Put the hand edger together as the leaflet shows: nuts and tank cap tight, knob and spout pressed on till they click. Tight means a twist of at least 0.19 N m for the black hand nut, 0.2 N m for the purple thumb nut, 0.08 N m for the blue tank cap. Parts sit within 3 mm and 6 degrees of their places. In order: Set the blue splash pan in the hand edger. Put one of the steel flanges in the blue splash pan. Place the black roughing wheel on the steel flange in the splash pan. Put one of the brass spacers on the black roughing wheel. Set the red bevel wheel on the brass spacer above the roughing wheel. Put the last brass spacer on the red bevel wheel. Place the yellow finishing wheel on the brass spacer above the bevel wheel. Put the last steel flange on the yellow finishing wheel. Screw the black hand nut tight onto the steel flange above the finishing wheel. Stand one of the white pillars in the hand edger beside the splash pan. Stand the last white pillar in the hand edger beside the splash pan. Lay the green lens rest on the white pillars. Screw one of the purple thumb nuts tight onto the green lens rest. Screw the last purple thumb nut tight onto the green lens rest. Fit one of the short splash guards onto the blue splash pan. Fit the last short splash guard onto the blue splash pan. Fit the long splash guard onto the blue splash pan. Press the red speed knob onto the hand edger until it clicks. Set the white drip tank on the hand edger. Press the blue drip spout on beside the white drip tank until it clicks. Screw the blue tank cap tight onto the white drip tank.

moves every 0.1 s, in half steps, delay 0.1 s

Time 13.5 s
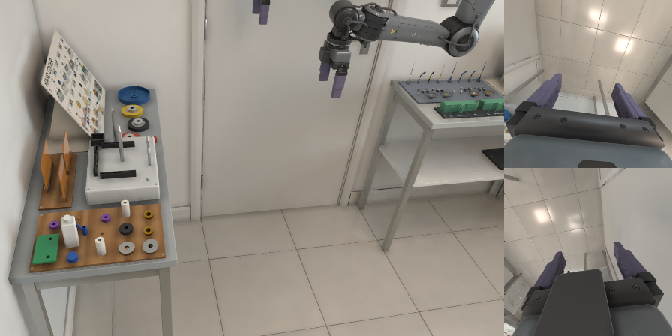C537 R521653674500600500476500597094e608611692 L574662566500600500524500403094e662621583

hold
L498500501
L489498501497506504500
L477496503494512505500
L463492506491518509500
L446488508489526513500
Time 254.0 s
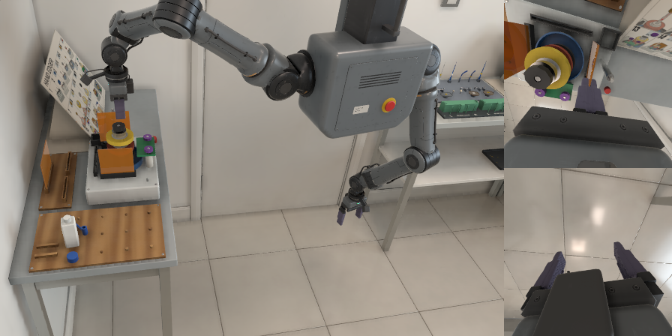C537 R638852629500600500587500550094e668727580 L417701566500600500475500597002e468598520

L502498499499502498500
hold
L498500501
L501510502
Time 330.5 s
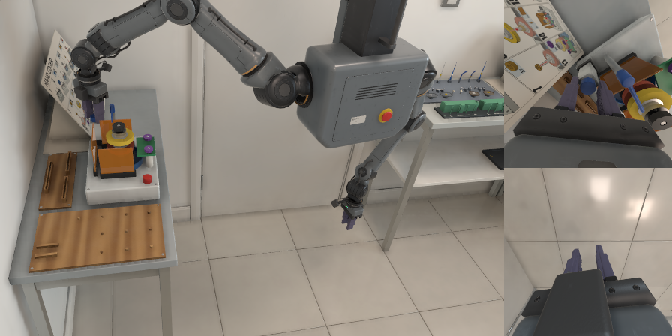C537 R638861628500600500540500408030e672723640 L395706569500600500590500457036e467601551

L500500500502386499500
L500500500499386498500
L500500500499386498500e483524468
L501500502500386500500
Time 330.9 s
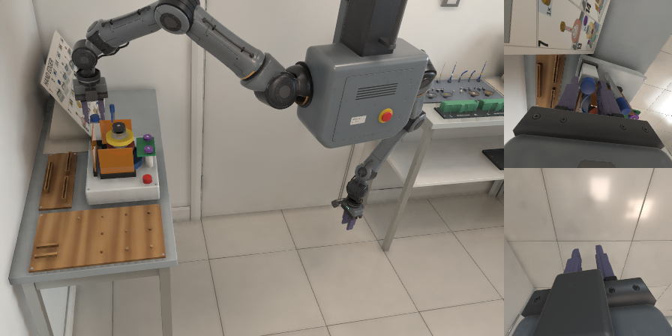C537 R638861628500600500540500408030e672723640 L395706569500600501590499544036e465604543

L500500500500386500500
L500500500499386498500
L500502500499394498464
L500500500500434500500
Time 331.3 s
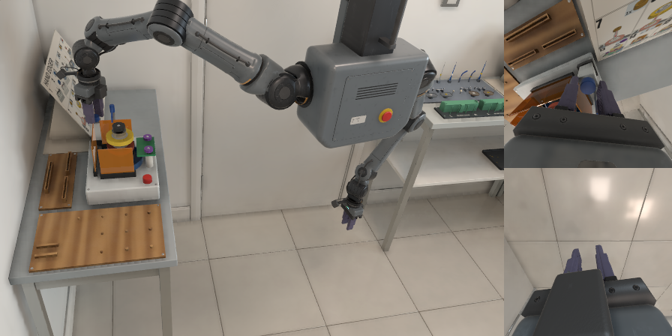C537 R638861628500600500540500408030e672723640 L395706569500600501524499597036e462610536

L500500500500478500500
hold
hold
hold
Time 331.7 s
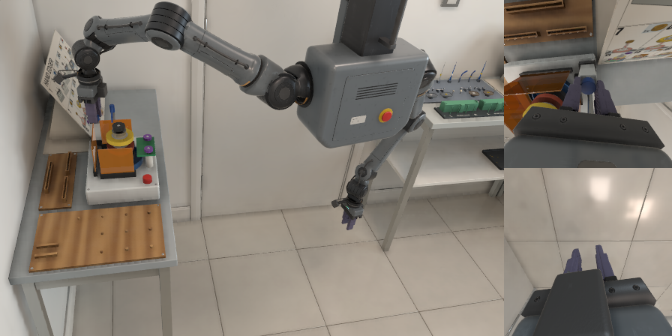C537 R638861628500600500540500408030e672723640 L395706569500600501505499600027e461612534

L500500500500508500500
L500500500500544500500
L500500500500582500500
L500500500500598500500
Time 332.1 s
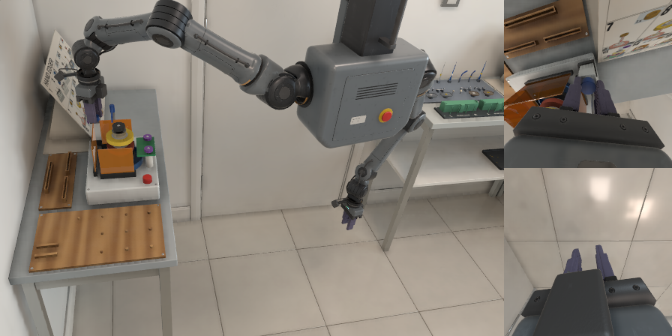C537 R638861628500600500540500408030e672723640 L395706569500600501528499596027e461611535

L500500500501600502500
L500500500501600502500
L500500500501600502500
L498500501500600500500
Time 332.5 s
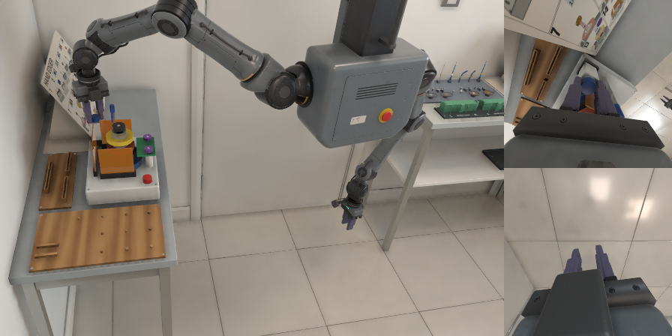C537 R638861628500600500540500408030e672723640 L395707569500600501587500549027e464606541

L498500501500600500500
L500500500501600502500
L500502500501600502500
L500502500501602502500
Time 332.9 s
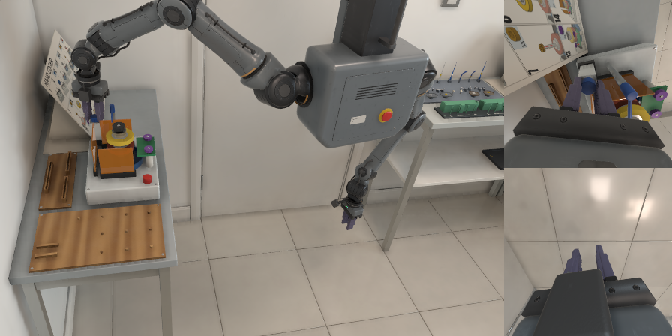C537 R638861628500600500540500408030e672723640 L395707569500600501596500474027e466603547

L500502500501600502500
L501500502501600502500
L501502502500596500500
L498502501500576500500
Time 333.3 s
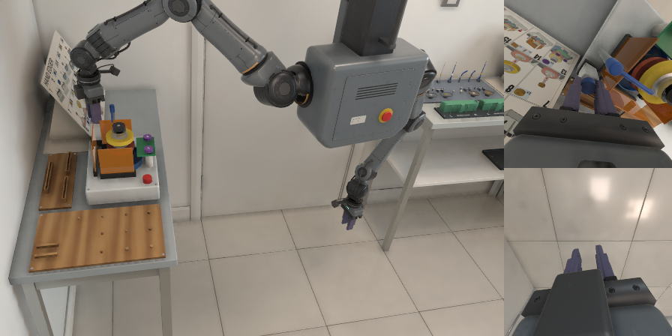C537 R638861628500600500540500408030e672723640 L395707569500600501550500414027e468600554

L500500500500554500500
L500500500500530500500
L500500500
hold
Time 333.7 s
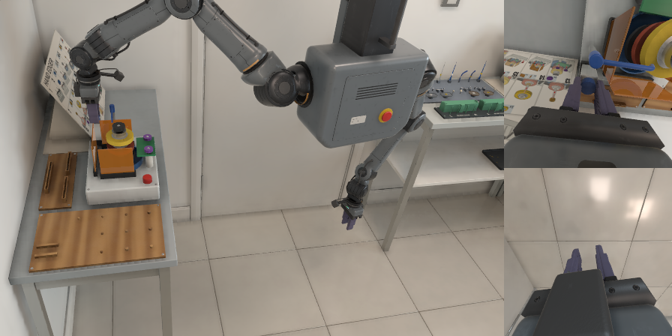C537 R638861628500600500540500408030e672723640 L395707569500600500519500402027e468600558

hold
L500500500501522502500
L500500500501540502500
L500500500500530500500
hold
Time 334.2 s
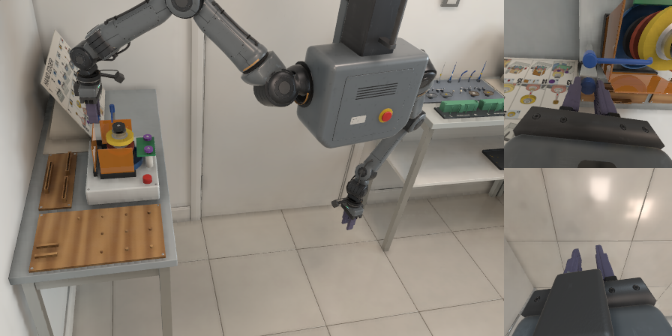C537 R638861628500600500540500408030e672723640 L395707569500600501505501400027e469600559

L500500500500504500500
hold
L500500500500502500510
L500500500500502500509
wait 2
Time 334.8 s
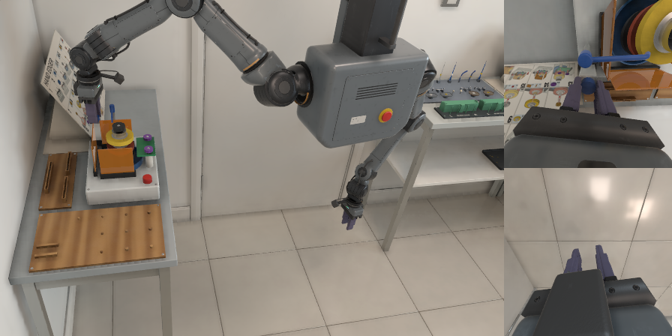C537 R638861628500600500540500408030e672723640 L395707569500600501500501400027e469600559

hold
hold
hold
hold
R500498500 L500496500
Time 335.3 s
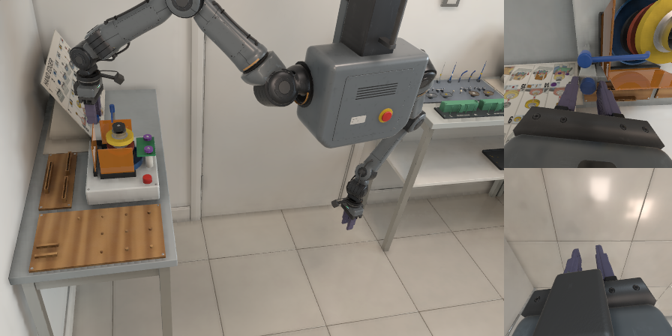C537 R638861628500600500540500408030e672723640 L395707569500600501499501400036e469600560

R500490500e500490500 L500488500e500490496
R500480500e500480500 L500478500e500478496
R501470502e497468499 L500470500e500468500
R501460502e500460500 L500462500e500460500
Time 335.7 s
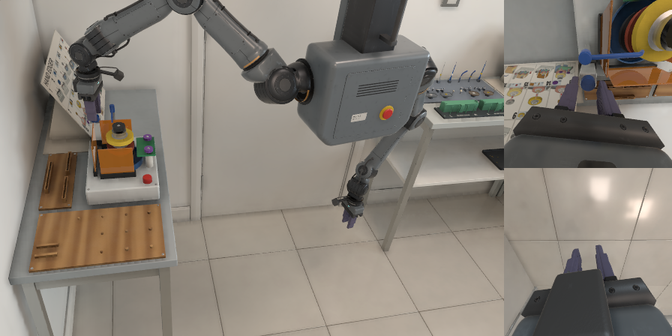C537 R638858628500600500540500408030e672721640 L395703569500600501499501400036e469598559

R500450500e504454503 L500452500e502456499
R500448500e507452505 L500448500e504454500
R500454500e504456503 L500454500e503458501
R500460500e500460500 L500460500e500460500
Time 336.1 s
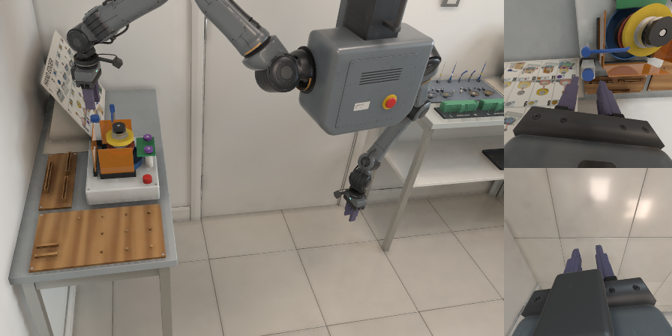C537 R638847628500600500540500408030e673711641 L395692569500600501499501400036e469588559

R500460500e500460500 L500460500e500460500
R500460500e500460500 L500458500e500460500
R500462500e499462498 L500462500e500460500
R500460500e499462498 L500462500e500460500
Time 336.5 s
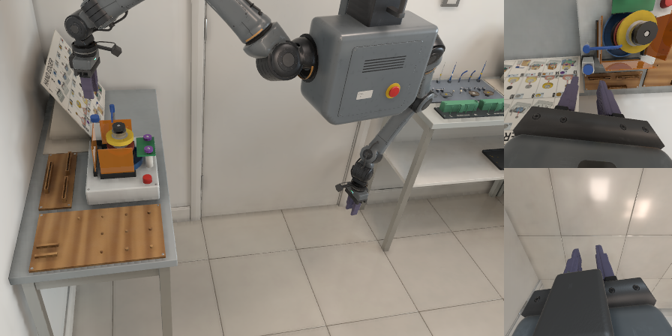C537 R638838628500600500540500408030e673702641 L395683569500600501499501400036e470579559

R500458500e500460500 L500460500e500460500
R501460502e498460501 L500458500e500460500
R500460500e498460501 L500458500e500460500
R500460500e499460498 L500460500e500460500
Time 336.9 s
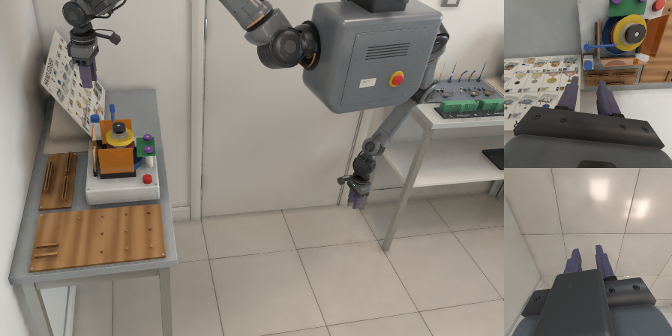C537 R638829628500600500540500408030e673693641 L395674569500600501499501400036e470570559

R500460500e499460498 L500460500e500460500
R500460500e500460500 L500460500e500460500
R500462500e497462499 L500462500e500462500
R500462500e499460498 L500462500e500460500
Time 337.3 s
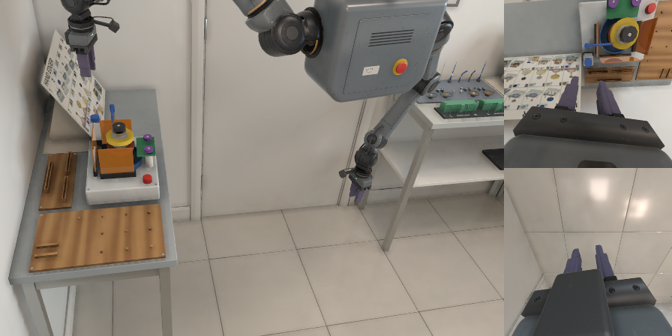C537 R638820628500600500540500408030e673684641 L395665569500600501499501400036e470561559

R500462500e497462499 L500462500e498460501
R500466500e494464497 L500468500e496464502
R500478500e492474493 L500478500e496472500
R499490498e495488496 L500488500e497486499
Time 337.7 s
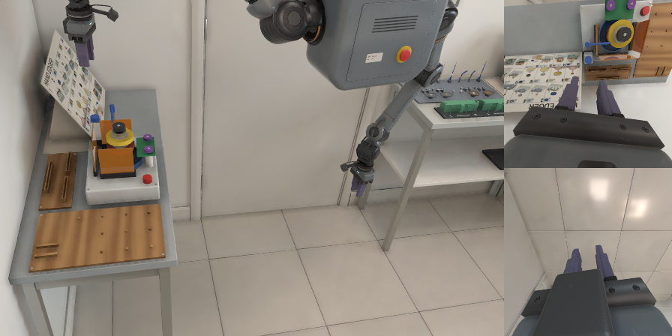C537 R638812628500600500540500408030e673675641 L395657569500600501499501400036e469552559

R499496498
hold
hold
hold
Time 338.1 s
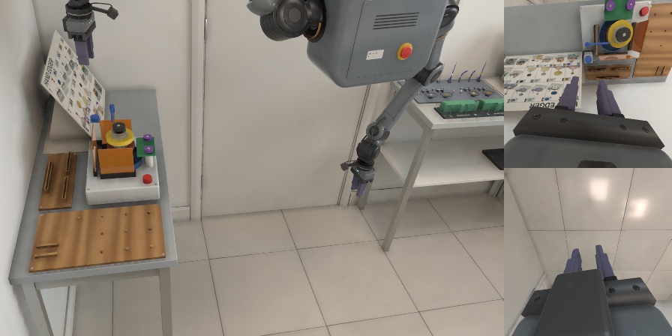C537 R638811628500600500540500408030e672674640 L395657569500600501499501400036e469551559

hold
L500500500
hold
hold
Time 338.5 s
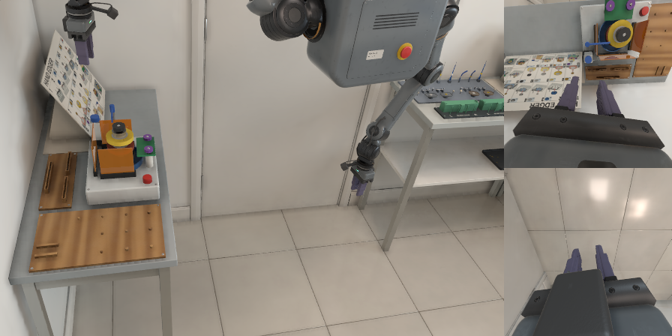C537 R638811628500600500540500408030e672674640 L395657569500600501499501400036e469550559

hold
hold
hold
hold
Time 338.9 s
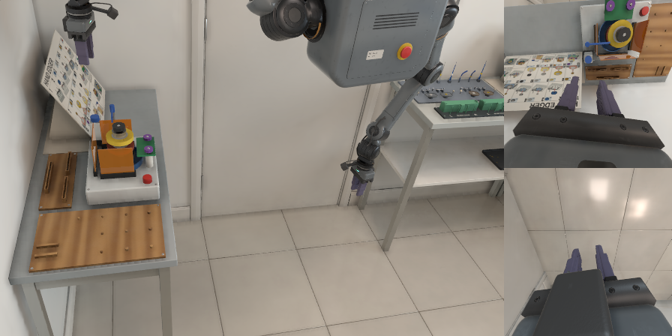C537 R638811628500600500540500408030e672674640 L395657569500600501499501400036e469550559

done
